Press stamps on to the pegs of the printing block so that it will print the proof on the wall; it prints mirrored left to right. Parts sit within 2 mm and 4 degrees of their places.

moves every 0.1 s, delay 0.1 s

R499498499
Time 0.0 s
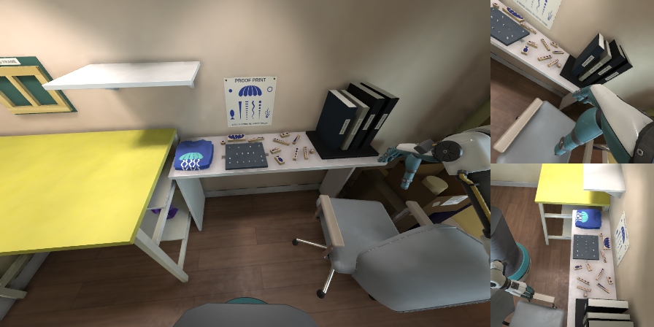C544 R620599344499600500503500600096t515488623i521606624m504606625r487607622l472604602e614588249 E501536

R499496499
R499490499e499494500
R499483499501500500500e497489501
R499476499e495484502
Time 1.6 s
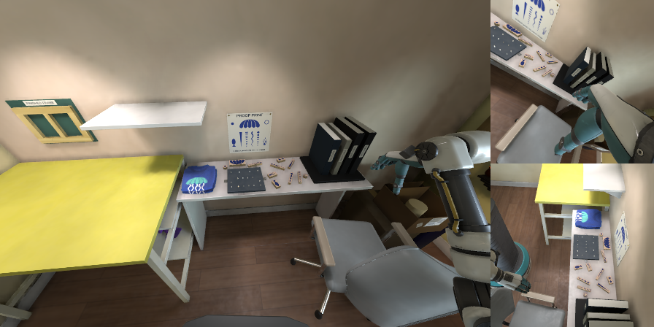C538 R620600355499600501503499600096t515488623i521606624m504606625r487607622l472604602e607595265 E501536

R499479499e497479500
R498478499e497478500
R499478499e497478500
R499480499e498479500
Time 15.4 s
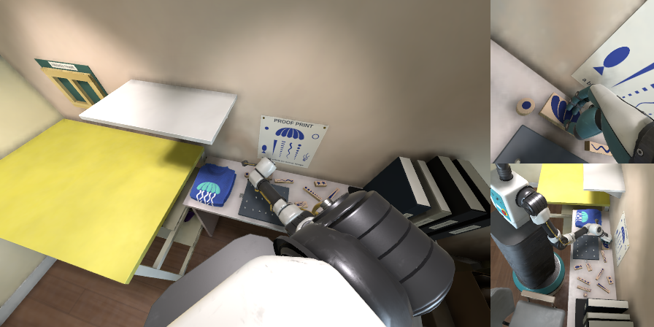C552 R524693386500600501523499597018t515532624i524565626m506564625r490540566l479539560e544629287 E466552

R500495498t500466499i500523500m500521500
R500494500t500478499i500523499m500516500
R500494501t499494500i500510499
R500495502t499504500i500501500
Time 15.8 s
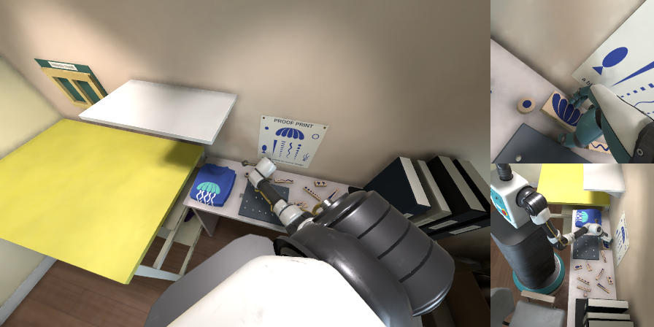C552 R524692385500600500523500597069t516502624i524587625m506584625r490540566l479539560e544629286 E466552

R500495502i500497500
Rt500503500
R500497501
R500497501
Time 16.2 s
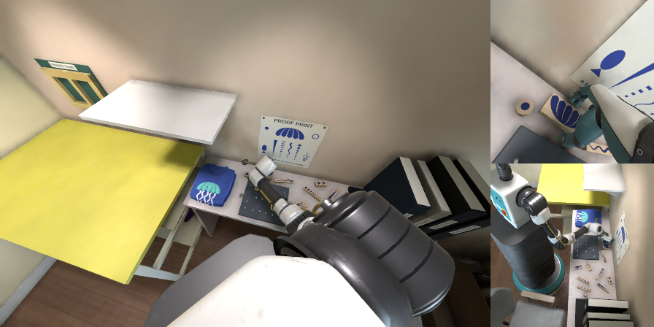C552 R524691386500600500523500597067t515506624i524588625m506587625r490540566l479539560e544628287 E466552

R500497502
hold
R500498501
hold
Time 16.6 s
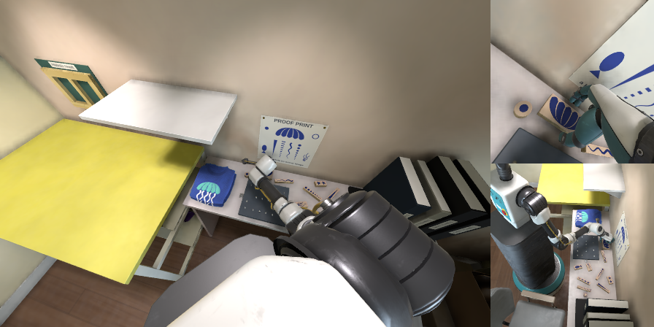C552 R524691387500600500523500597066t515507624i524587625m506587625r490540566l479539560e544628287 E466552

hold
hold
R500506502500503500500
R500514503500505500500
R499515503
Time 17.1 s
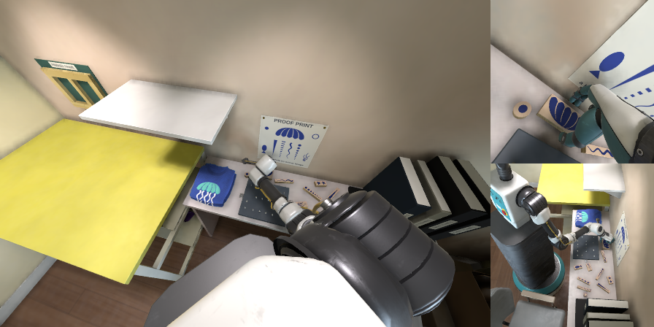C552 R525691387500600500525500597066t515507624i524587625m506587625r490540566l479539560e544628288 E466552

R500511502t500505500i500494500m500495500
R500506501
R500503500t500505500i500494500m500495500
Rt500505500i500494500m500495500
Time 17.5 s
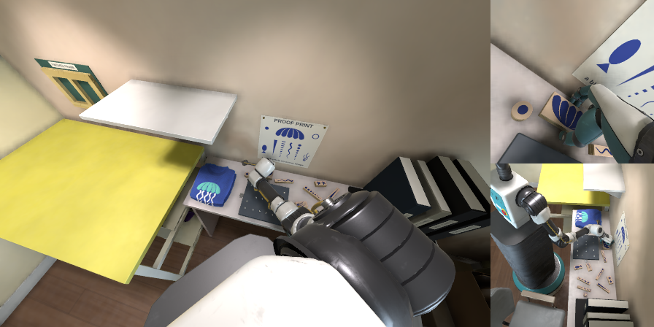C552 R525697388500600500528500596058t515510624i524583625m506582625r490540566l479539560e541628289 E466552

R499499499m500495500
Rt500502500i500499500m500499500
Rt501510499i499497500m500497499r500500498l500501498
Rt501517498i499494500m500494498r500500497l501500497
